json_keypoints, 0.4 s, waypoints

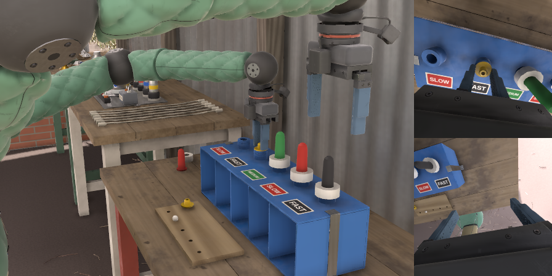R 721 -439 399, 0 0 -100, 0 -100 0, 110. L 850 64 192, 0 0 -100, 0 -100 0, 31. Base. Camera 237 -1101 611, 35 89 -29, 93 -37 -2
{"right": {"points": [721.2, -439.4, 519.3, 720.9, -374.2, 399.5, 721.0, -504.2, 399.2]}, "left": {"points": [849.4, 63.3, 312.4, 849.7, 37.9, 192.4, 849.6, 89.3, 192.5]}, "base": [0.0, 0.0, 0.000]}

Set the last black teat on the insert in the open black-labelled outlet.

{"right": {"points": [721.0, -438.7, 519.6, 720.8, -373.5, 399.7, 720.9, -503.5, 399.5]}, "left": {"points": [855.2, 76.2, 335.4, 855.2, 40.9, 215.4, 854.9, 111.7, 215.4]}, "base": [0.0, 0.2, 0.000]}
